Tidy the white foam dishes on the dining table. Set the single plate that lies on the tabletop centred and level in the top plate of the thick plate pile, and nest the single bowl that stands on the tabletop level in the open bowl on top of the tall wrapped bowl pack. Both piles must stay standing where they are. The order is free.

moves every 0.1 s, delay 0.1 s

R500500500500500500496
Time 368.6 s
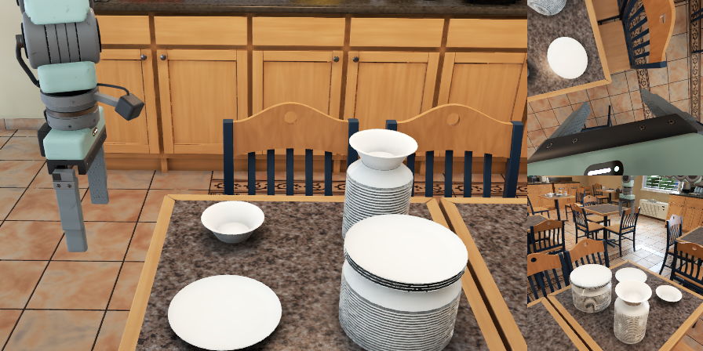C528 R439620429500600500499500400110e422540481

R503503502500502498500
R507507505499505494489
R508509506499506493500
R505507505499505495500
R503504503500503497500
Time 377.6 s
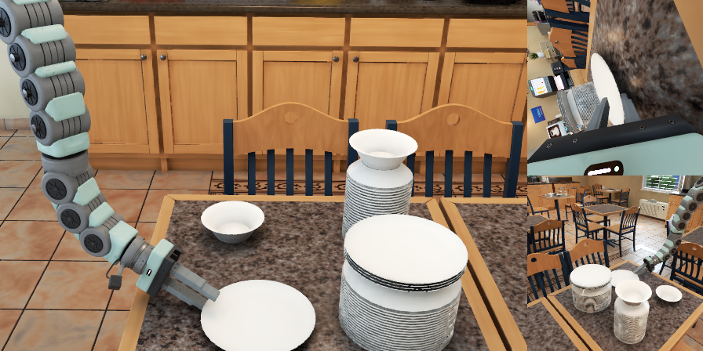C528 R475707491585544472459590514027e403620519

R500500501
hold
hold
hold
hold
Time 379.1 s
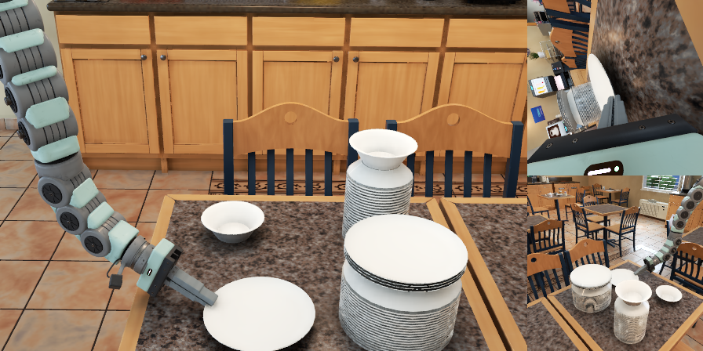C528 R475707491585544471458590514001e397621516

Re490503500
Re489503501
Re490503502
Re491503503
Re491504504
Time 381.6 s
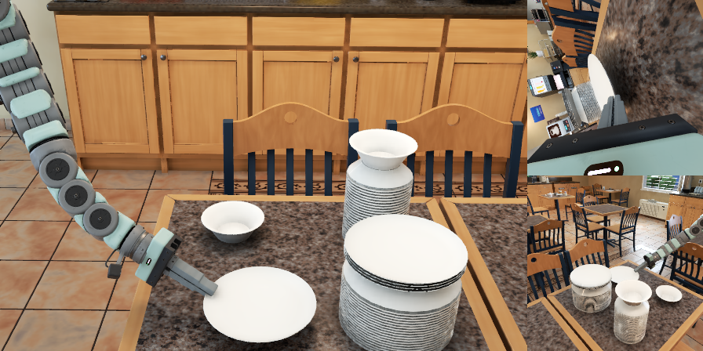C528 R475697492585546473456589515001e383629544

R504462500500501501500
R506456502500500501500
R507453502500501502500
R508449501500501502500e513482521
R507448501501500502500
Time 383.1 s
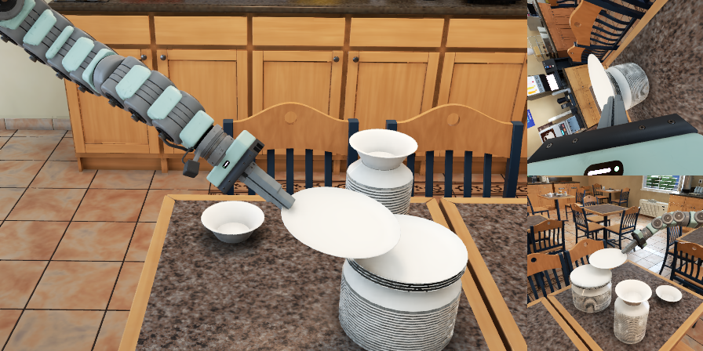C528 R518651493579556473447583518001e418604549

R551502503
R549503504
R540506503
R529509503
R516512502
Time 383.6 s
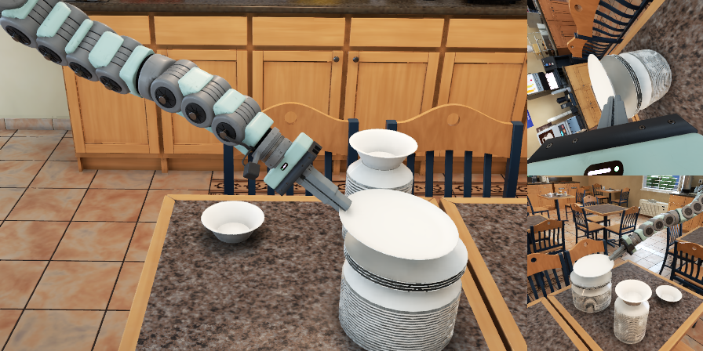C528 R540653494579556473447583517001e431598537

R508509500
R501508500
R500503499
hold
hold
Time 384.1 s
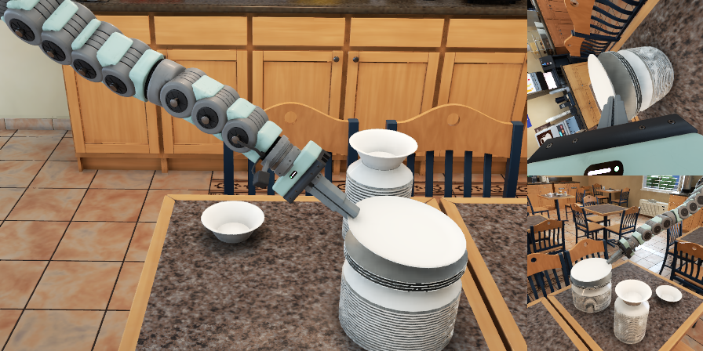C528 R543657495579556474447583518001e435598532

R500505500
R500510499
R501512500
R500512500501501500500
R499511501
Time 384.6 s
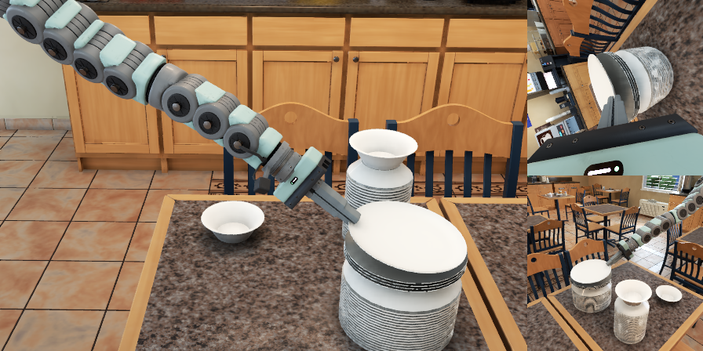C528 R543660494579556473447583518001e436598530

R499508500
R500504500
R501502500500500500511
hold
hold
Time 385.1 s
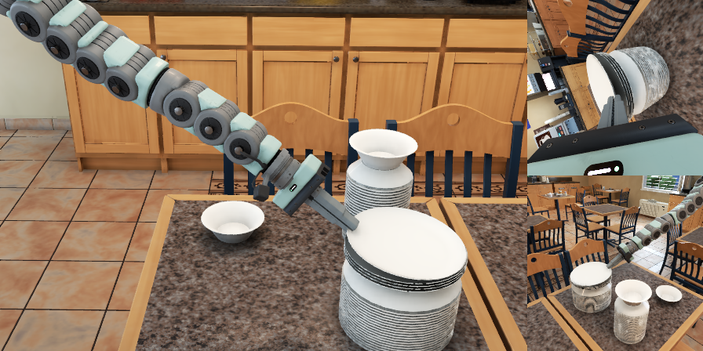C528 R543664495579556474447583519001e437599529

hold
hold
hold
hold
hold
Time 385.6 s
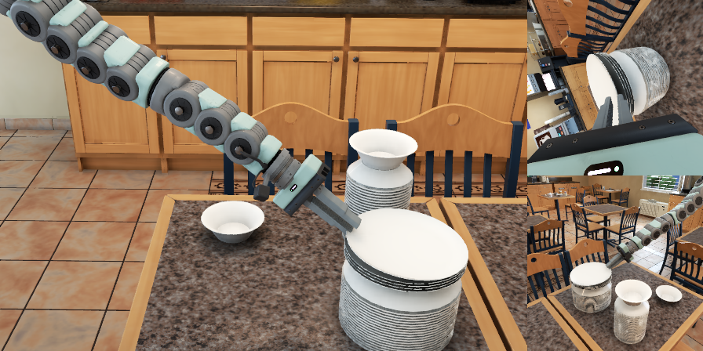C528 R543664494579556473447583519012e437599529

R498500501500500502500
R497500501501500504500
R496500501502500505500
R496501502502500505500
R493502503502500505500
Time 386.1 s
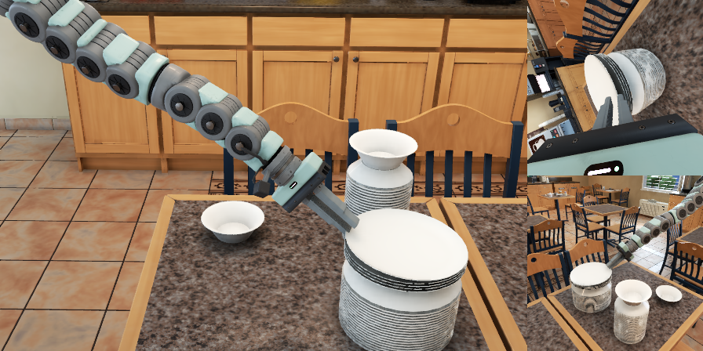C528 R541664495575561474443580520012e437598529

R489501504
R482499506501499502500
R476497510500499501504
R470498513
R465501519500499498505
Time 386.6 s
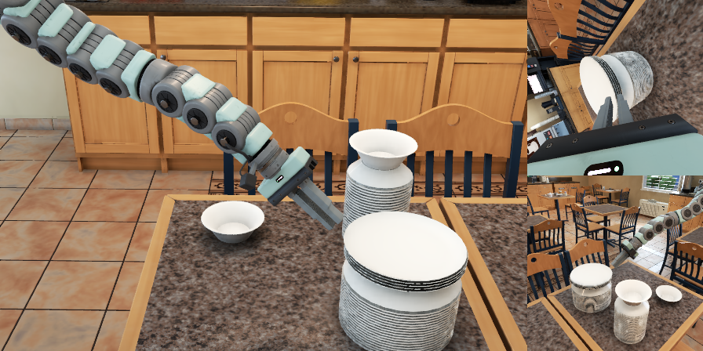C528 R531662499573564476439577521012e429601540

R461508524499498497500
R460513529498497496500
R460517532498496496500
R460518532498496496500
R462518534499495496500
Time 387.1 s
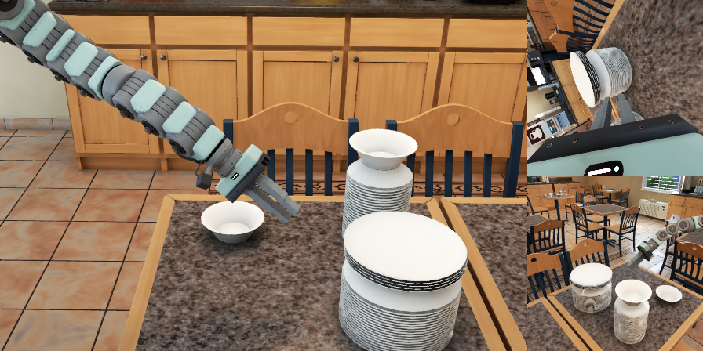C528 R512668512578560480443580517017e413609557

R461518534499495496503
R461518534499495495500
R461517533499496495500
R460518534499496496500
R461517535498495495504
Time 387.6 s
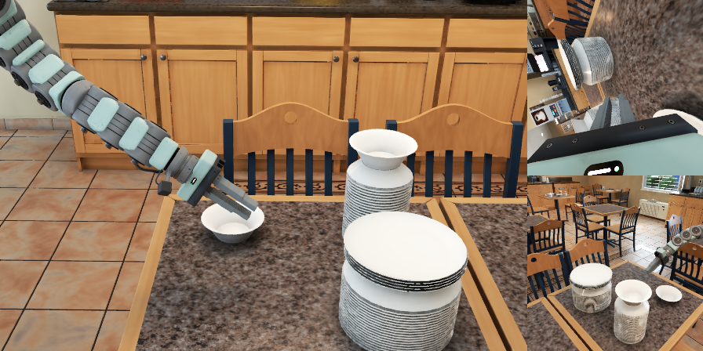C528 R490677532584553487448585510020e382622569

R461518534498495495500
R461517532499495495500e446512489
R467513527499496496500e456508486
R473512521499498497500
R480509517500498498500
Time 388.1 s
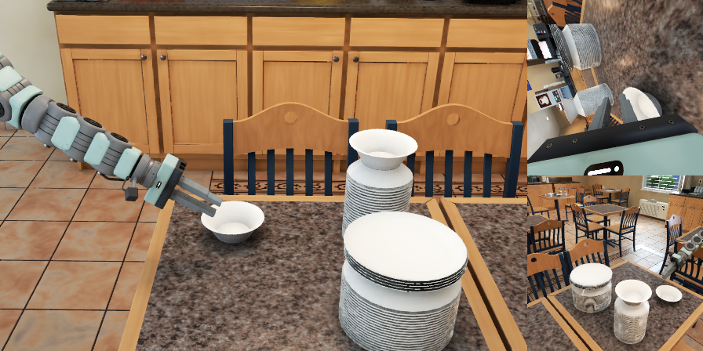C528 R472685548588546493454589505021e357627563

R482509515500498498500
R479510518499498498503e483501473
R474512522498497497500e483501482
R471512526499497497500e483502488
R475509521499497497500e487502490
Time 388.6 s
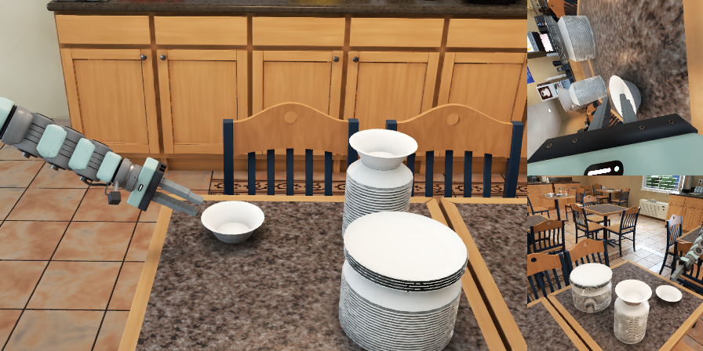C528 R459690558590543497457590502024e348628550

R481507516500498497500e492502495
R488505511e496501498
R493504507
R498501503
hold
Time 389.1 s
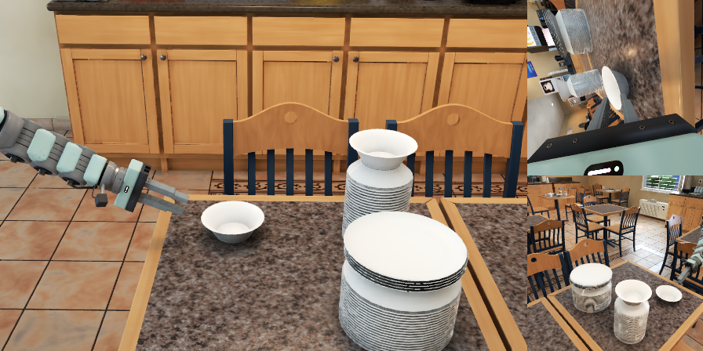C528 R453693563591540499460591501024e345628548

hold
hold
R508507501499500500500
R516513501
R520514501
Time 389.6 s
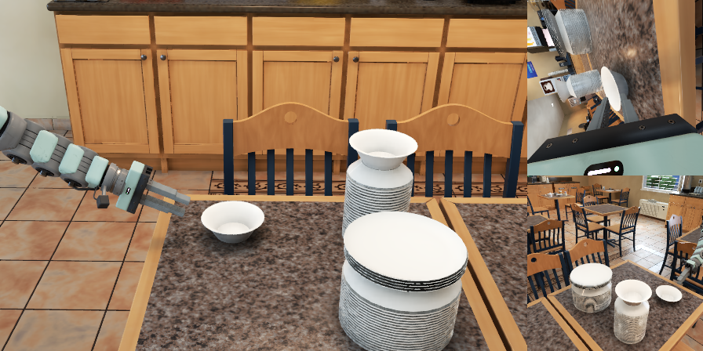C528 R456694563592540499460592500024e347629549

R515515499
R515510500
R513508500
R508505499
R506503500
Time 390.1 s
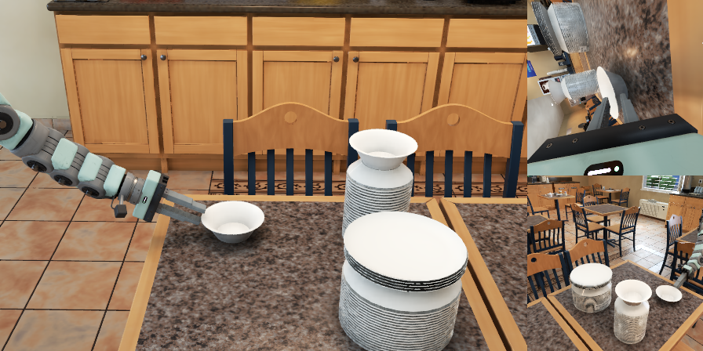C528 R464700563592540499460592500024e360632550

hold
R501501500
hold
hold
hold
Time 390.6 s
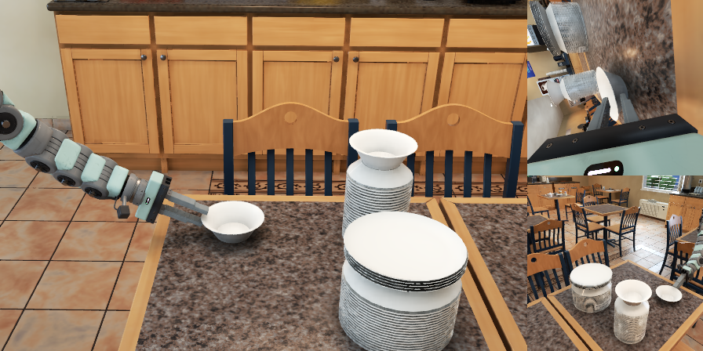C528 R465701563592540499460592500024e360632550

R500500500500500500476
hold
hold
hold
hold
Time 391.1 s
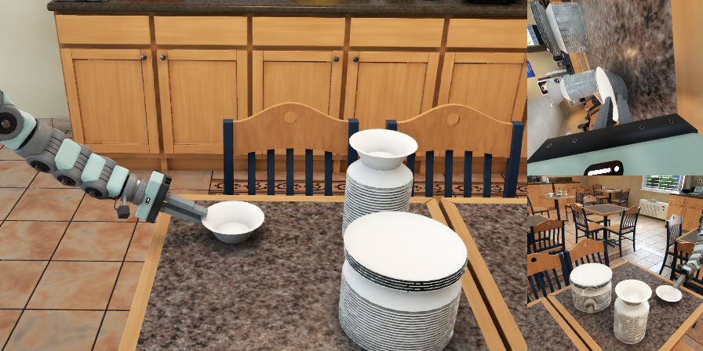C528 R465701563592540499460592500005e360632550

hold
hold
hold
hold
hold
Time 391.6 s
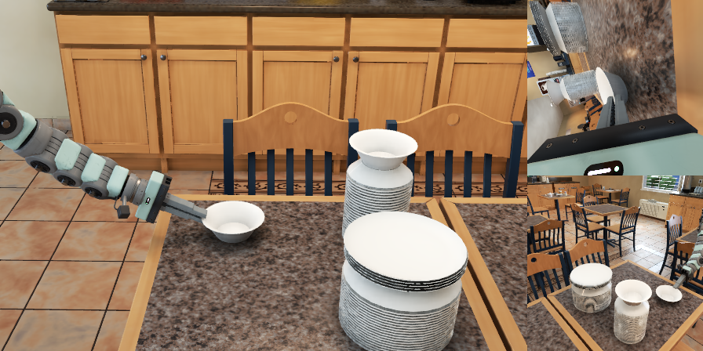C528 R465701563592540499460592500003e360632550

R501487500
R503473500
R506467500501500500500
R508468499
R509469500500499500500
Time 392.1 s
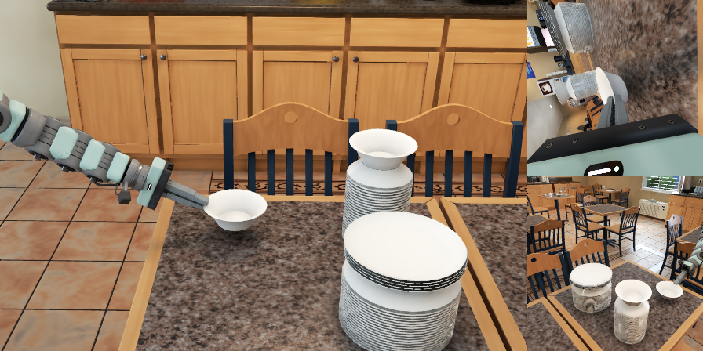C528 R467691563591542498458591500003e355630553

R510469501
R511470501
R510472500
R510472500
R512467501501498500500
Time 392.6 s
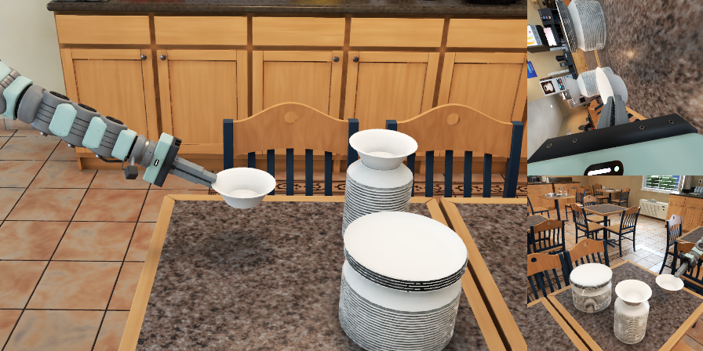C528 R472674563591542498458591500003e355623576

R516456500
R520448499501499500500
R521447499500499500500
R525450499500500500500
R530453499500500500500e537465513
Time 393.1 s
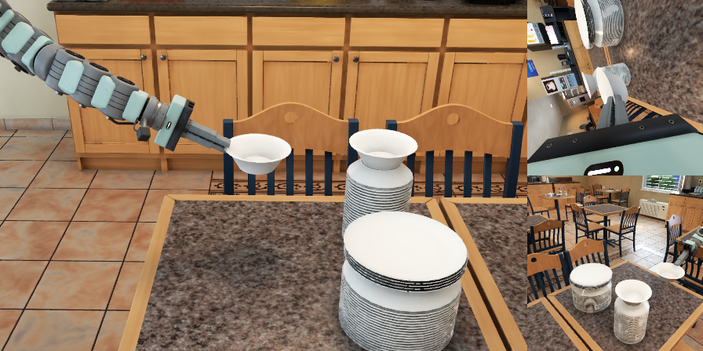C528 R481652563590544499456590500003e367609593

R536458499500500501500e536476502
R542465500e535489494
R548471500e538499489
R551480499e543499489
R553489499
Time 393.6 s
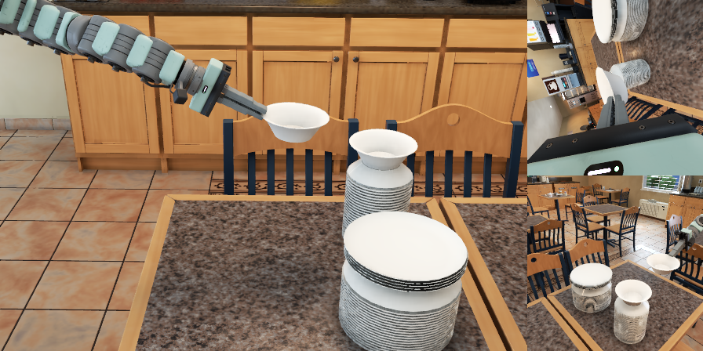C528 R503633563589545498455589500003e387597594

R555495499
R555500500501499500500
R555502500
R554503499
R552505500e543499468
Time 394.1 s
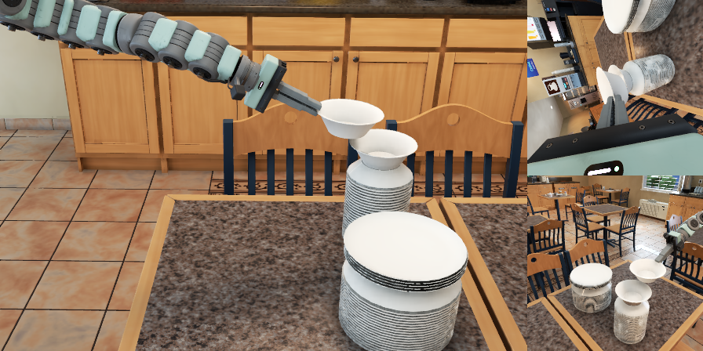C528 R532631562590544498456590500003e413594586

R543508499e535504467
R529515499
R515517498
R506514500
R500510500
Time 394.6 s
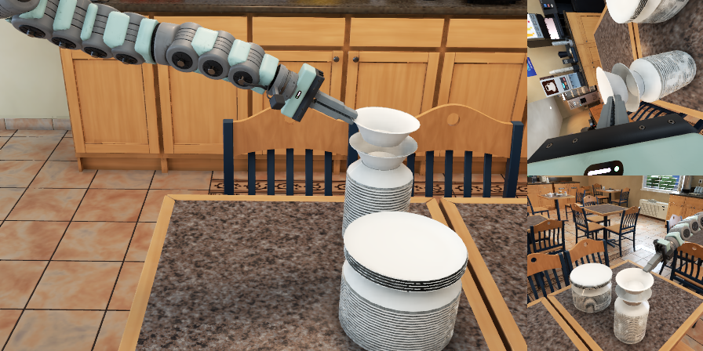C528 R549636562590544499456590500003e429595572

R500504500
hold
hold
hold
R499505500
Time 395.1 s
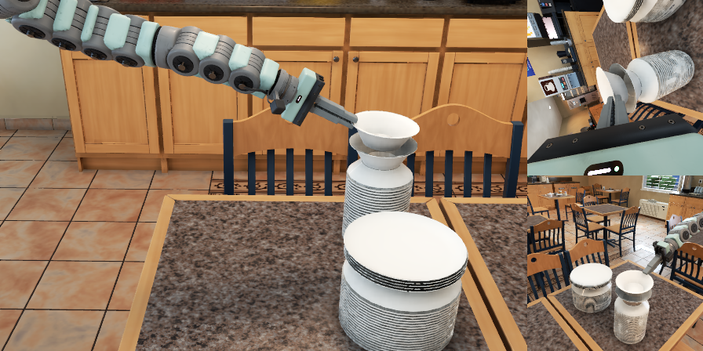C528 R549638562589545499455589500003e429596571

R499510500501501500500
R499513500
R499512500
R499510501
R500508501
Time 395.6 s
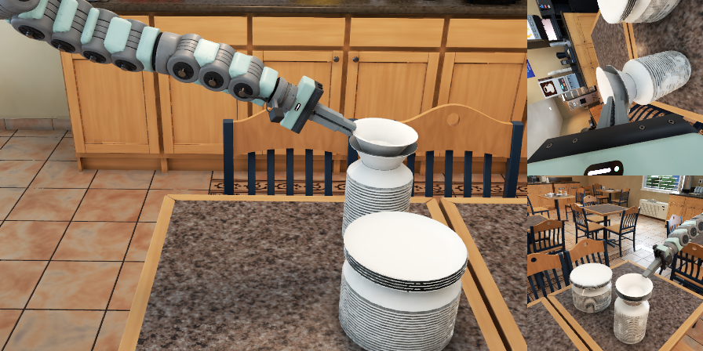C528 R549643562590545499455590502003e429598569

R500505500
R500503499500500499510
R500501500500500499508
R500501500500500500500
hold
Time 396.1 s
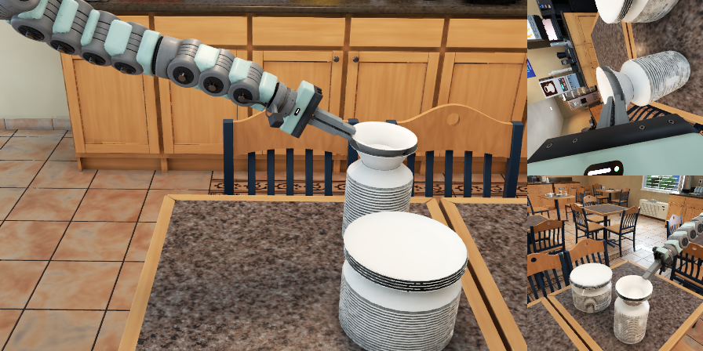C528 R549645562590544499456590501003e429599568

hold
hold
hold
hold
hold
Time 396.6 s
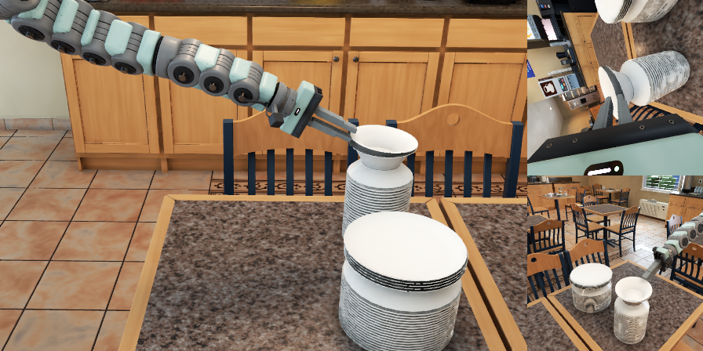C528 R549645562590544499456590501011e429599568

hold
R497500500
R494500500
R492500500
R490499499500500500503
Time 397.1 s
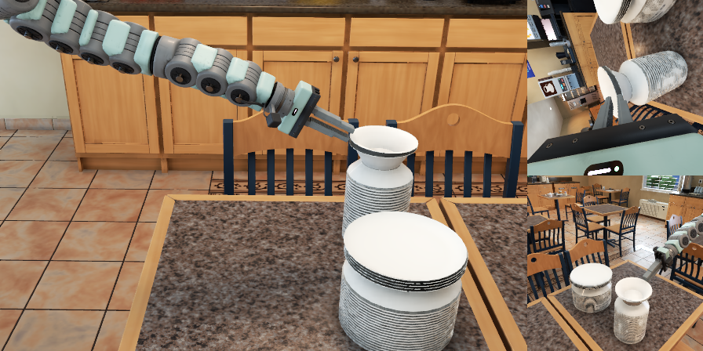C528 R547645562590544499456590502011e427600570

R482498500500500500503
R473496501500500500521
R465491501
R460485500499501500540
R461482500499501500540
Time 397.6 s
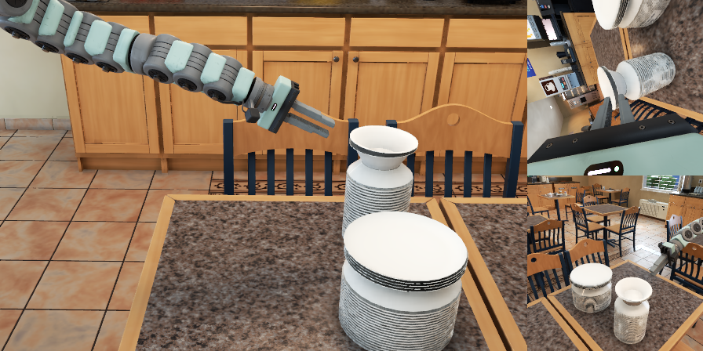C528 R534642562590544500456590502020e417602578

R467483500500501500540
R477485499500501500536
R484491500
R493494499
hold
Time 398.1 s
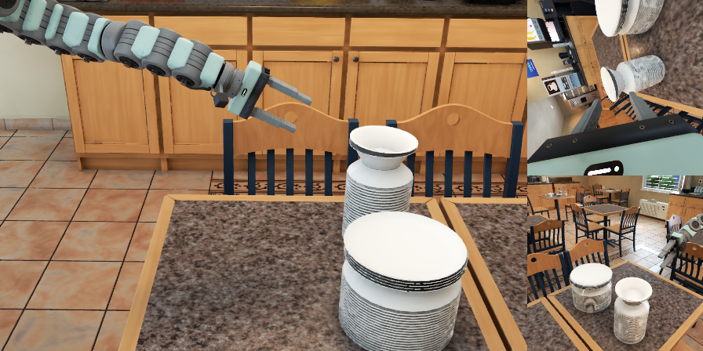C528 R520634562590544499456590502069e404599588

hold
hold
hold
hold
hold
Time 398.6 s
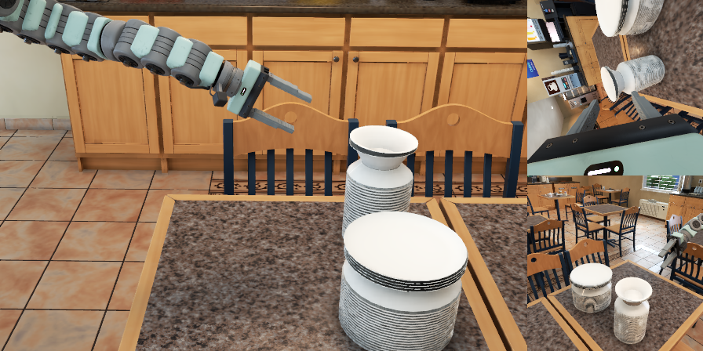C528 R520634562590544499456590502069e404599588

hold
hold
hold
hold
hold
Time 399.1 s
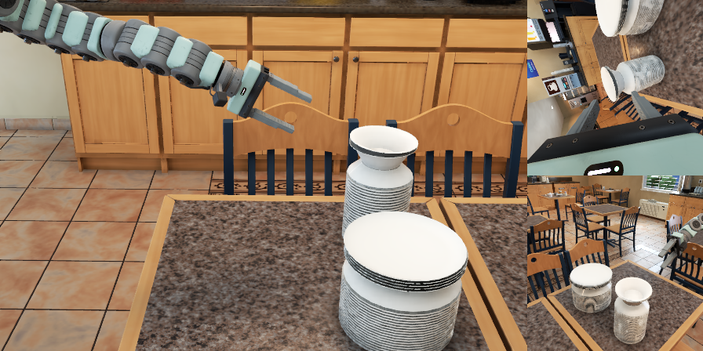C528 R520634562590544499456590502069e404599588

hold
hold
hold
hold
hold
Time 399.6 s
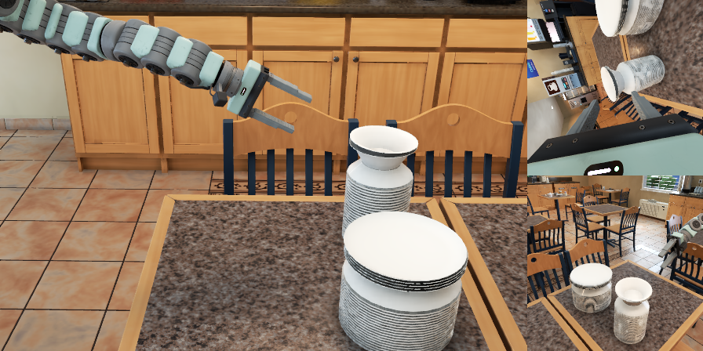C528 R520634562590544499456590502069e404599588

done
